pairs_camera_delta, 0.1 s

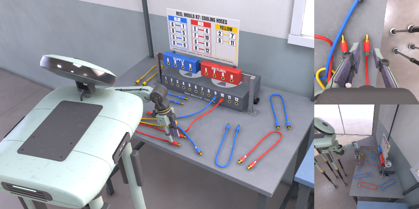R 76 155 1705, 28 83 49, -53 56 -64, 30. Base. Camera 1210, -11 -79 -60

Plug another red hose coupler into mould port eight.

position x=+3 y=+18 z=+14 | base forward=+0 left=+0 turn_left=+0.0
